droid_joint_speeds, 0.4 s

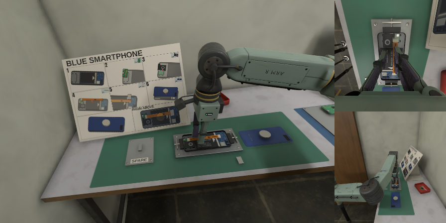R joints 16 102 -78 98 -76 94 -11, 640 309 42, -1 11 -99, 100 10 0, 18. Torso joints 537. Camera 249 354 443, 79 10 -60, 5 -99 -11

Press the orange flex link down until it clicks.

[-0.01, -0.03, -0.04, 0.01, -0.03, -0.04, 0.01, 0.85, 0.000]
